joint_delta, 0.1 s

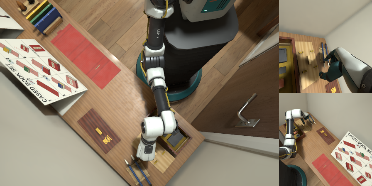R joints 21 7 92 -7 -77 5, 543 -319 108, -3 -16 -99, 99 -16 0, 28, tips 15 17 125, 15 76 126, 6 44 74, -10 40 66, -22 39 59. Torso joints 388. Base. Camera 431 -329 1084, -16 3 -99, 17 99 0

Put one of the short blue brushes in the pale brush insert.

R499512486506529574490t500505500i500493500m500500500r500500500l500500500 B500500500
